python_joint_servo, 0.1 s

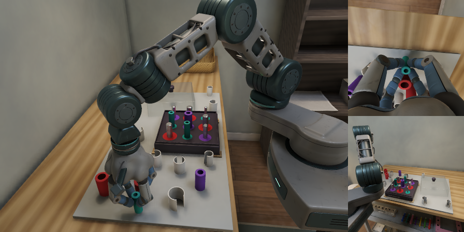R joints 46 -84 40 84 0 56 78, 533 161 77, 0 0 -100, 76 -65 0, 17, tips 0 -18 157, 17 0 158, 0 18 158, -19 0 157. Torso joints 579. Base. Camera 370 536 552, 12 -84 -52, -99 -12 -4
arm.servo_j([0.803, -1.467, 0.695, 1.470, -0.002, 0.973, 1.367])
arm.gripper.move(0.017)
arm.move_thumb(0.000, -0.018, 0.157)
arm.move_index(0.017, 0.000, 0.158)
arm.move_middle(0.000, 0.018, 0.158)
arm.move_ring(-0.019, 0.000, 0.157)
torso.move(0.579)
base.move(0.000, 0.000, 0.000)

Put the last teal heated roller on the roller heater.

arm.servo_j([0.794, -1.452, 0.613, 1.464, -0.002, 1.061, 1.361])
arm.gripper.move(0.001)
arm.move_thumb(0.000, -0.010, 0.153)
arm.move_index(0.005, 0.000, 0.151)
arm.move_middle(0.000, 0.006, 0.151)
arm.move_ring(-0.006, 0.000, 0.151)
